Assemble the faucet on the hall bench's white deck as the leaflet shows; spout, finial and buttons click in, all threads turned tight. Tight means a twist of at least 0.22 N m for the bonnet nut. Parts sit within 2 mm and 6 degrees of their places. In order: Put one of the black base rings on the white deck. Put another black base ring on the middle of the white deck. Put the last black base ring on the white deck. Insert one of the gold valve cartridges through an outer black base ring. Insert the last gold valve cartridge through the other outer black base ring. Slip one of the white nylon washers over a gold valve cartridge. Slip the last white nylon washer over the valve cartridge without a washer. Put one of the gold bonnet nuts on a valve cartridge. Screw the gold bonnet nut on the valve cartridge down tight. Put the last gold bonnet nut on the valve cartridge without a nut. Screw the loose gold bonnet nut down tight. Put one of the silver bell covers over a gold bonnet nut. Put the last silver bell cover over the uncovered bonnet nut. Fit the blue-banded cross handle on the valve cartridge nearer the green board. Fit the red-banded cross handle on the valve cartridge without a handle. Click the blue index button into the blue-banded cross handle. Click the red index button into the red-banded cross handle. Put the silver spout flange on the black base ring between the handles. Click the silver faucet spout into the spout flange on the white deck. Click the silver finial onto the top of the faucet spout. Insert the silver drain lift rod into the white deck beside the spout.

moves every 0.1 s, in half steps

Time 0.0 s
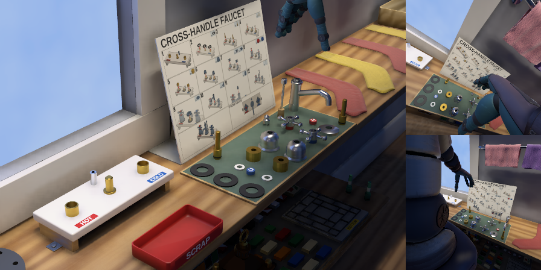C528 R553603551500600500431500573096t515488623i521606624m504606625r487607622l472604602e638492533

R502502500
R502498500
R502486500e500484500
R502468500e500466500
R502450500e502452500
R502440500e509446497
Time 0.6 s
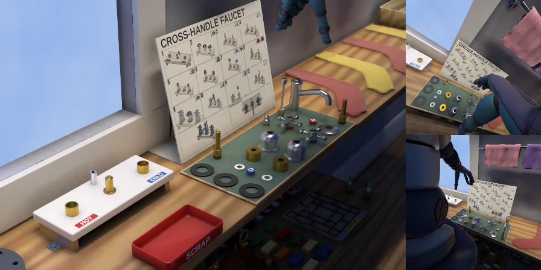C528 R553598551500600500431500573096t515488623i521606624m504606625r487607622l472604602e639487533

R502440500e509446497
R502446500e504448499
R502450500e500450500
R500452502e500450500
R500454500e500450500
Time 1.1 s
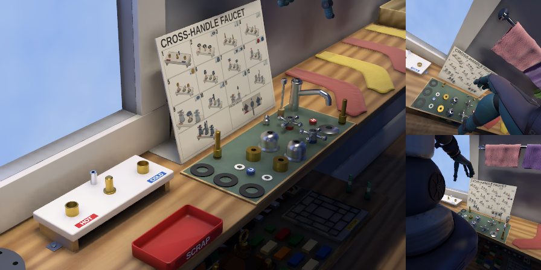C528 R553585551500600500432500573096t515488623i521606624m504606625r487607622l472604602e640475532

R502454500e500452500
R502456500e498452502
R502466500e490452502
hold
R502496500
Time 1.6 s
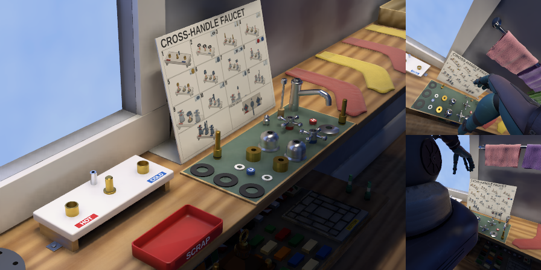C528 R553576551500600500432500573096t515488623i521606624m504606625r487607622l472604602e638465533

hold
hold
hold
hold
R503508505500498498500
R512528514497490495500
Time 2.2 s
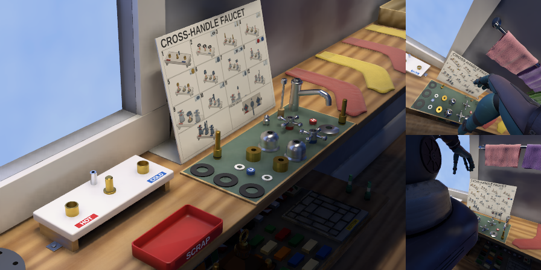C528 R553577551500600500431500573096t515488623i521606624m504606625r487607622l472604602e638465533

R524556530496480489500
R538582542492470485500e465510519
R551596549490464484500e456514521
R564600546488460486500e454518525
R570592541487462490500e455518529
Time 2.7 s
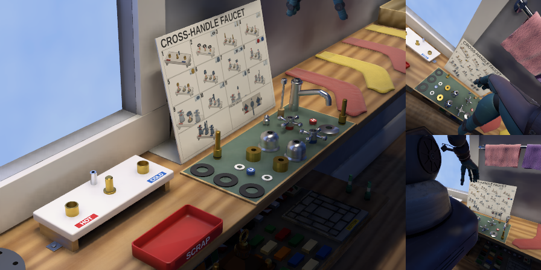C528 R562594559511599495418512555096t515488623i521606624m504606625r487607622l472604602e630468537

R568578533489466494500
R557558525492474499500
R538536514496482499500
R519518505
hold
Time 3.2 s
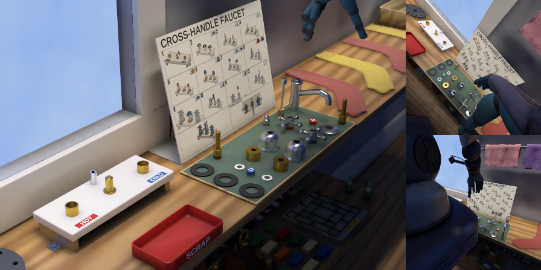C528 R572605564515599492409517538096t515488623i521606624m504606625r487607622l472604602e624471543

R504502501
hold
hold
hold
B501505500
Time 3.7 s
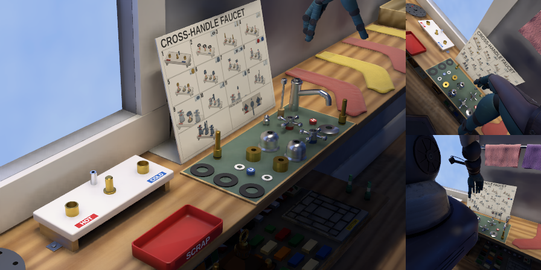C528 R573605564515599492409517538096t515488623i521606624m504606625r487607622l472604602e624471543

B502514500
B504525500
B506535500
B508543500
B509550500
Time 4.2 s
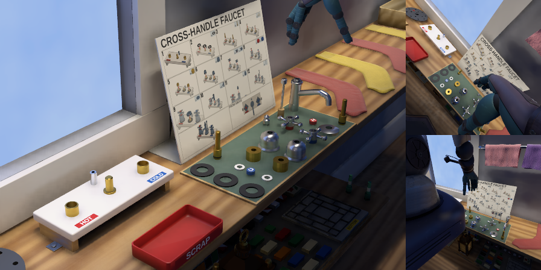C528 R561605556515599492409517538096t515488623i521606624m504606625r487607622l472604602e612471534

B509556500
B510561500
B510563500
B510564500
B510563500
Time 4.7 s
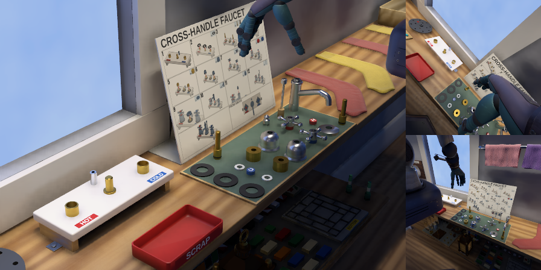C528 R533605538515599492409517538096t515488623i521606624m504606625r487607622l472604602e584471516

B510561501
B510557501
R502502500 B509552500
B508546499
B506537500
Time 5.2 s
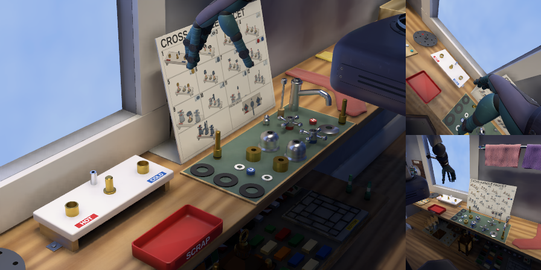C528 R507605520515599492409517538096t515488623i521606624m504606625r487607622l472604602e559471499

B504528500
B503518500
B502509500
hold
hold
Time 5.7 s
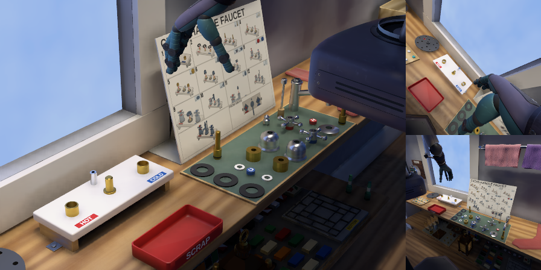C528 R500605515515599492409517538096t515488623i521606624m504606625r487607622l472604602e551471494

hold
hold
hold
R502504502
R501510508500496500500
R497522518500492500500
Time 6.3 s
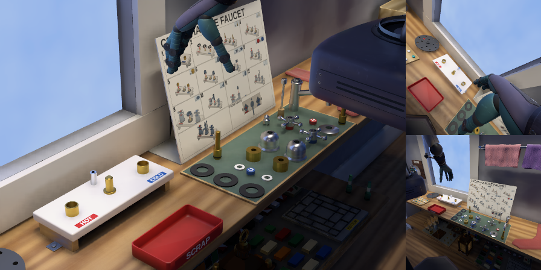C528 R500606516515599492409517537096t515488623i521606624m504606625r487607622l472604602e551471494

R497536530498488500500
R497552542496484501500
R500564553495480503500e458546576
R507576558493476505500e457558590
R513584559493474507500e464570602
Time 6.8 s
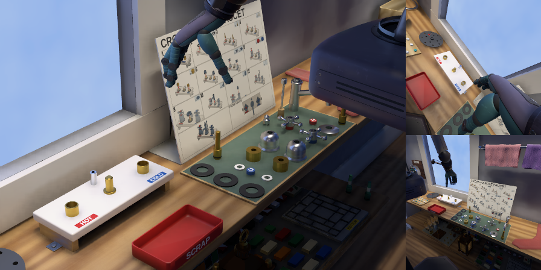C528 R500617525515598492405517525096t515488623i521606624m504606625r487607622l472604602e542479508

R521590558493474509500e473578609
R528594553490474511500e484586613
R535592546490476515500e495590609
R538588538489478517500e506590602
R538578528491482517500e516584590
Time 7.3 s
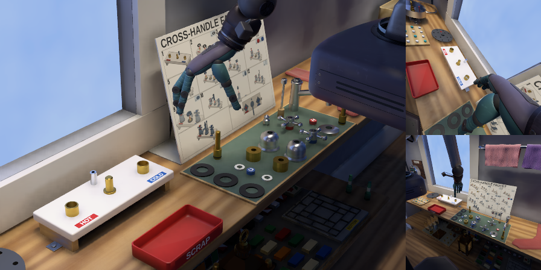C528 R505637536509599487401509504096t515488623i521606624m504606625r487607622l472604602e539498532

R535566520492486515500e522574576
R530552513494490513500e521560558
R523538508496492510500e518542541
R514524502
R506510499500498502500
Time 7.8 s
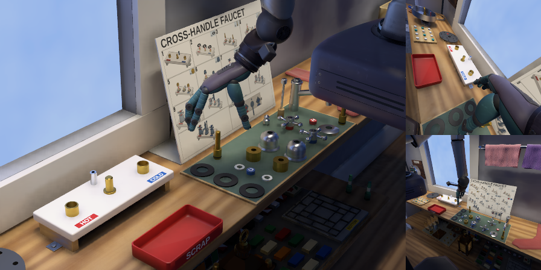C528 R511648539501598483400500496096t515488623i521606624m504606625r487607622l472604602e543511544

R502504498
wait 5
R504502499
hold
hold
hold
hold
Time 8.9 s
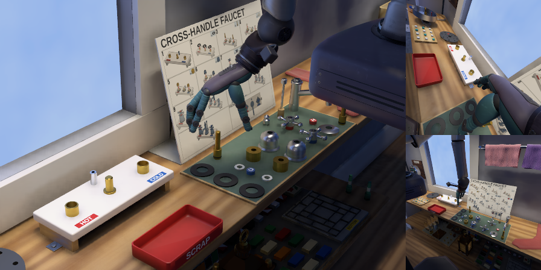C528 R511648539501598483400500496096t515488623i521606624m504606625r487607622l472604602e543511545

Ri499500500m500496500
Ri497500500m500476497r500484501l500495502
Ri496500500m501449480r500456492l502471507
Ri495500500m502445456r502438465l506442491
Rm502466456r503452448l507442463
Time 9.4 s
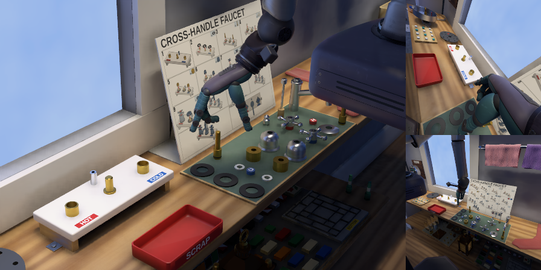C528 R511648539501598483400500496074t515488623i516605624m505549594r488550601l475558603e543511545

Rm501488473r502478457l505467455
Rl501493467
Rm500499495r500500495l500500489
Rr500500498l501500498
Rr500500498l500500498
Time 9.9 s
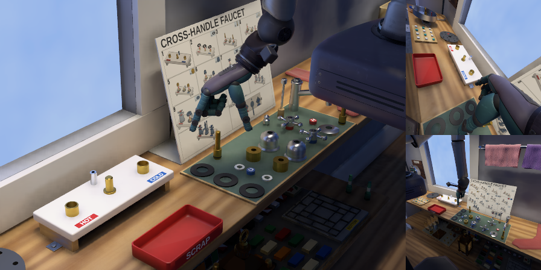C528 R511648539501598483400500496072t515488623i515605624m506544574r490539568l479539561e543511545

hold
Rr500500498l500500498
Rr500501499
Rr500501499
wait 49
R500506502t500503501i500494501
R497514504t500512501i500483498
R493526509i500483497
R490538513t500511500i500485489
